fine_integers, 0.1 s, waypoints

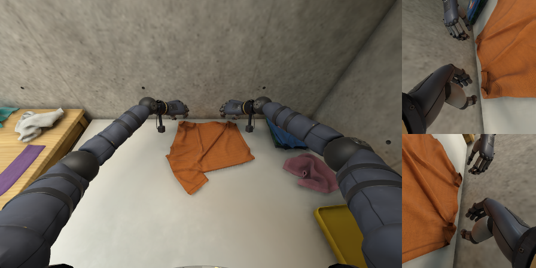R 737 -148 93, 48 -3 -87, 30 94 14, 34, tips 15 22 124, 21 71 125, 4 71 125, -13 71 121, -28 74 109. L 736 112 92, 48 3 -88, -31 94 -14, 33, tips 15 -23 124, 21 -70 125, 4 -71 126, -13 -72 121, -28 -74 109. Base. Head 0 49. Camera 129 0 648, 66 0 -75, 0 -100 0
73719,-14751,9267,4498,25983,800,3364,1531,2240,12413,2083,7106,12550,408,7102,12548,-1288,7117,12135,-2779,7361,10922,73589,11182,9177,-4643,26010,-788,3313,1474,-2269,12436,2056,-7039,12509,364,-7124,12551,-1264,-7162,12126,-2750,-7382,10899,0,0,0,-7,8496

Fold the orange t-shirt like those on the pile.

71777,-15414,9252,4483,26124,779,3379,1535,2224,12413,2082,7112,12548,406,7044,12548,-1290,7110,12138,-2772,7345,10921,70190,10744,9261,-4605,25618,-696,3268,1453,-2323,12451,2061,-7054,12512,364,-7117,12555,-1267,-7154,12129,-2745,-7365,10898,-65,0,0,30,8501
